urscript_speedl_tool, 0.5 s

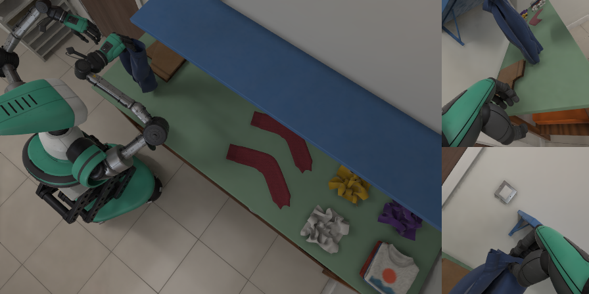R -374 871 669, 37 79 48, 48 -61 63, 0, tips 14 35 122, 21 49 125, 3 47 126, -12 47 122, -27 49 110. L -644 1071 848, 16 99 -4, -96 17 23, 43, tips 15 -18 124, 21 -76 126, 4 -76 125, -13 -76 121, -27 -78 109. Base. Camera 1219, 0 96 27, 100 0 0

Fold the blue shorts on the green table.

speedl(in_tool([-0.026, 0.001, -0.033, 0.06, 0.02, 0.00]), a=5) # right
rq_move(255) # right
set_thumb([0.000, 0.000, 0.000]) # right
set_index([0.000, 0.000, 0.000]) # right
set_middle([0.000, 0.000, 0.000]) # right
set_ring([0.000, 0.000, 0.000]) # right
set_little([0.000, 0.000, 0.000]) # right
speedl(in_tool([0.000, 0.000, 0.000, 0.00, 0.00, 0.00]), a=5) # left
rq_move(140) # left
set_thumb([0.000, 0.000, 0.000]) # left
set_index([0.000, 0.000, 0.000]) # left
set_middle([0.000, 0.000, 0.000]) # left
set_ring([0.000, 0.000, 0.000]) # left
set_little([0.000, 0.000, 0.000]) # left
set_base([0.000, 0.000, 0.000])
